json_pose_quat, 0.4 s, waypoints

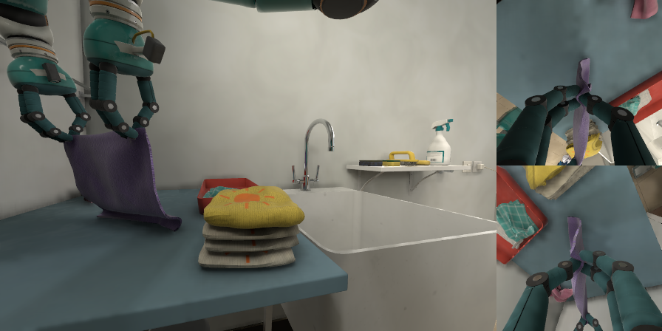R 497 183 208, 29 9 -95, -87 43 -23, 0, tips 0 -6 145, 12 8 145, -12 7 148. L 580 374 207, 16 -17 -97, 89 -40 22, 0, tips 0 8 145, 12 -7 144, -12 -5 146. Base. Head -3 3. Camera 194 -5 158, 100 -5 -5, -5 -100 0
{"right": {"position": [0.497, 0.183, 0.208], "rotation": [0.149, -0.532, 0.832, -0.042], "gripper": 0.000, "thumb": [0.000, -0.006, 0.145], "index": [0.012, 0.008, 0.145], "middle": [-0.012, 0.007, 0.148]}, "left": {"position": [0.580, 0.374, 0.207], "rotation": [0.116, 0.836, 0.535, 0.022], "gripper": 0.000, "thumb": [0.000, 0.008, 0.145], "index": [0.012, -0.007, 0.144], "middle": [-0.012, -0.005, 0.146]}, "base": [0.000, 0.000, 0.000], "head": [-0.051, 0.050]}

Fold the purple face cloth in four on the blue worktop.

{"right": {"position": [0.467, 0.196, 0.181], "rotation": [0.146, -0.536, 0.831, -0.039], "thumb": [0.000, 0.021, 0.126], "index": [0.012, -0.013, 0.134], "middle": [-0.012, -0.019, 0.133]}, "left": {"position": [0.551, 0.387, 0.180], "rotation": [0.113, 0.836, 0.536, 0.018], "thumb": [0.000, -0.021, 0.126], "index": [0.012, 0.012, 0.135], "middle": [-0.012, 0.016, 0.134]}, "head": [-0.049, 0.051]}
